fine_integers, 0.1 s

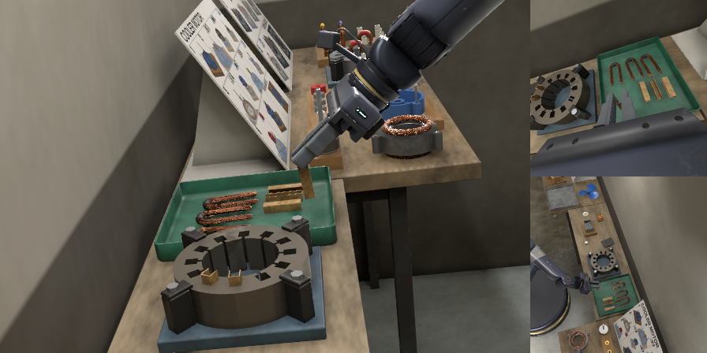R 627 -50 111, 65 40 -65, 53 -85 1, 12. Camera 134 687 446, 56 -74 -37, -82 -56 -14
62723,-5030,11062,-25539,-7436,-11861,1201

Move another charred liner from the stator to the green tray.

64569,-6742,8045,-26050,-7588,-11050,970
